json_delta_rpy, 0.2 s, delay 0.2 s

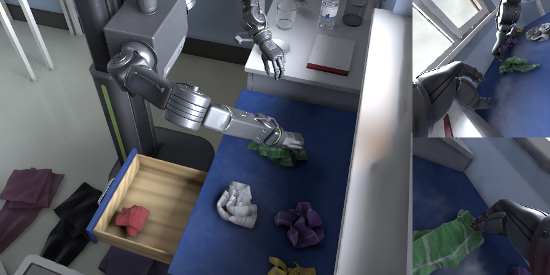R 584 -144 165, 16 9 -98, 87 46 18, 0, tips 14 37 105, 21 41 105, 5 40 106, -9 36 47, -18 35 43. L 457 82 272, 26 -22 -94, -72 61 -34, 40, tips 13 -13 105, 20 -65 106, 5 -65 105, -8 -34 56, -18 -33 50. Base. Camera 606 -992 1217, -23 60 -77, 95 32 -3

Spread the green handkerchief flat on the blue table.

{"right": {"thumb": {"thumb_x": -5.4, "thumb_y": -25.2, "thumb_z": 22.6}, "index": {"index_x": 5.3, "index_y": 18.2, "index_z": 9.7}, "middle": {"middle_x": 3.3, "middle_y": 20.8, "middle_z": 12.4}, "ring": {"ring_x": 0.3, "ring_y": -0.4, "ring_z": 2.3}, "little": {"little_x": 0.0, "little_y": 0.2, "little_z": 1.5}}}
